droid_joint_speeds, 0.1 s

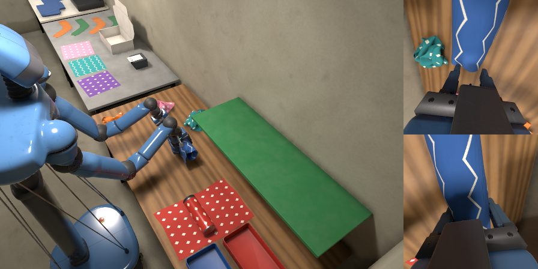R joints -17 30 84 -6 -95 -74, 655 -60 127, 34 -1 -94, 94 -1 34, 76. L joints -11 25 94 -4 -98 -81, 637 126 136, 36 0 -93, -93 1 -36, 48. Torso joints 672. Base. Camera 139 -1033 1348, 38 58 -72, 85 -53 2

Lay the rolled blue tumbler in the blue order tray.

[0.13, -0.44, 0.76, 0.04, -0.30, -0.15, 0.28, -0.08, -0.35, 0.50, 0.00, -0.27, 0.07, 0.49, 0.000, 0.000, 0.000, 0.00]
